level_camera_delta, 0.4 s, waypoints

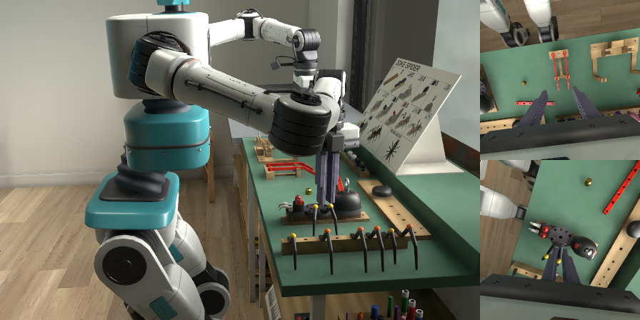R 185 425 1007, 0 100 0, 95 0 30, 12. L 179 360 1349, 0 100 0, -7 0 100, 64. Base. Camera 497, -1 31 95, 100 2 0

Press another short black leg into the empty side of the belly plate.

R520479478500505500508 L500500500 B500500500
